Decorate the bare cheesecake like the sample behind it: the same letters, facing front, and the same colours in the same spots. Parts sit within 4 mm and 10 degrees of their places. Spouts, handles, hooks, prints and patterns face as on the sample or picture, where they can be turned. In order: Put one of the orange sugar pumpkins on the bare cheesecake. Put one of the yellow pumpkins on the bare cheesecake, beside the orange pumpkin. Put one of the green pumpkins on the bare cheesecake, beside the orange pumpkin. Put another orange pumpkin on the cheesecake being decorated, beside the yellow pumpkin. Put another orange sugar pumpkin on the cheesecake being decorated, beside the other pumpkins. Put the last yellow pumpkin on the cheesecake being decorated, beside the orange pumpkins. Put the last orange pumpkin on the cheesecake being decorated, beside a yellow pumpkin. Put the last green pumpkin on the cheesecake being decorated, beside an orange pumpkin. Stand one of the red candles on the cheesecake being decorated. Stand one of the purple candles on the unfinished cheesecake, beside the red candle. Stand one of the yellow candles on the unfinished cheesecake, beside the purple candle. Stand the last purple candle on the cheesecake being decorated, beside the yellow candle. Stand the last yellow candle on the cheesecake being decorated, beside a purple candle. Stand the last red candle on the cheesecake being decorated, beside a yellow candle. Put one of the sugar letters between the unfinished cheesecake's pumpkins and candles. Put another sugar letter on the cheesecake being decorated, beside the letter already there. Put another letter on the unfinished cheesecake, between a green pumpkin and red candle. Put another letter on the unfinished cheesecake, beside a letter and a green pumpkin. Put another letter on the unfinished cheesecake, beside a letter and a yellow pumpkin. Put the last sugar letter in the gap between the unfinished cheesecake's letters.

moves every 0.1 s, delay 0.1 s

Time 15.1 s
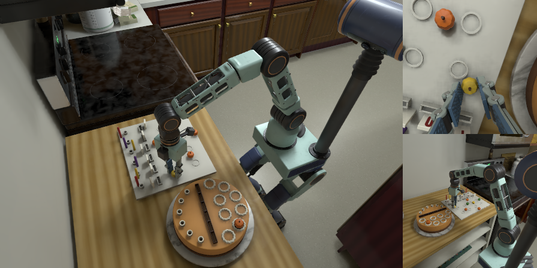C548 R475709389500600500580500440028e550610424

hold
R500500500500500500495
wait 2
R500493500
R501484500
R504471498500498500500
R508461493500497500500
R519459485500495500500
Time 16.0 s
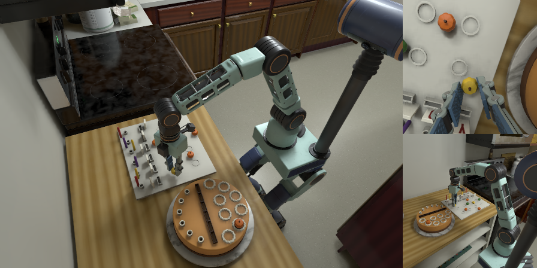C548 R475702389500600500581500441027e552608425

R529463478500494500500
R539471471501494500500
R544479467501494499500
R546487465500494499500
R548491463499494499500
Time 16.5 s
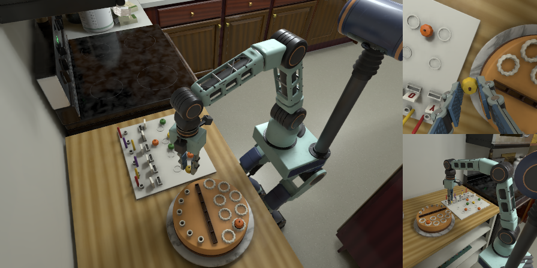C548 R492684376499600501587501450027e563604427

R548494463500494500500
R549495463500493499500
R549496463500493499500
R546499465500494499500
R539508470499494500500
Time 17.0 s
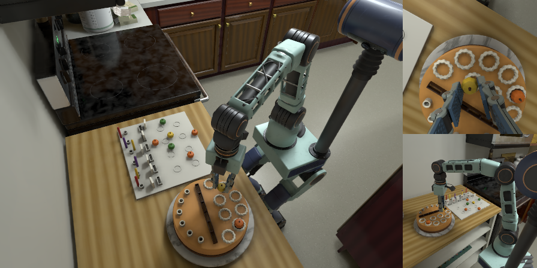C548 R518680356499600501592501461027e571602425

R530515477499494500500
R516516487499495499500
R506513495500497499500
R501507499
hold
